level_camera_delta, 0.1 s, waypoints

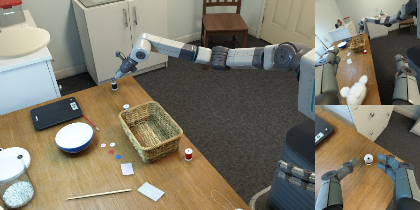R -241 765 1231, -62 74 25, 37 0 93, 46, tips 0 -32 145, 12 31 146, -12 31 146. L 326 537 439, -45 26 85, 88 29 38, 126, tips 0 75 145, 12 -74 147, -12 -74 147. Camera 847, -2 61 79, 100 4 0

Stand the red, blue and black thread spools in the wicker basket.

R500502500t500500500i500500500m500500500 L499500500500500500500
